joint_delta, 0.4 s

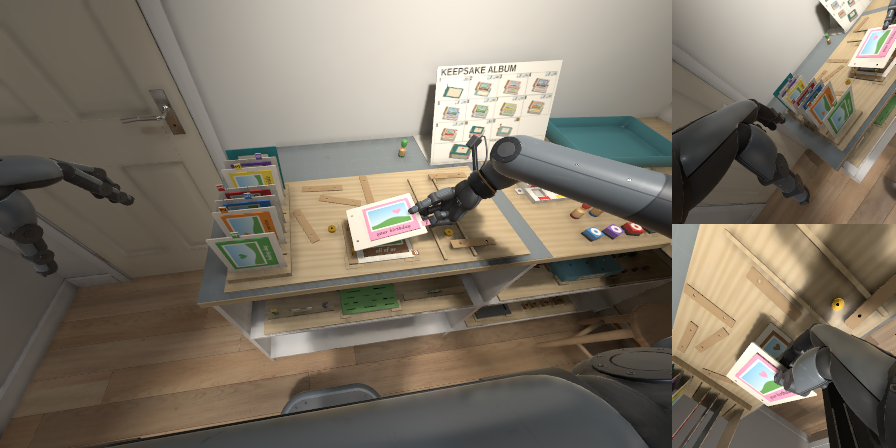R joints 22 89 -32 112 122 -62 106, 490 -253 115, 0 97 -25, 5 -25 -97, 0, tips 17 40 123, 24 56 124, 6 55 124, -14 43 56. L joints 67 146 -64 136 -48 46 164, 372 294 307, 0 1 -100, -94 34 0, 96, tips 17 13 122, 29 -106 123, 6 -107 125, -18 -107 121. Torso joints 675. Base. Head -8 52. Camera 125 -10 573, 61 -9 -79, -14 -99 0

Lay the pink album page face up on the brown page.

R492495499511495519493500t504525489i499487495m500488493r500500500 L501501500500500500499500t500500500i500500500m500500500r500500500 B500500500
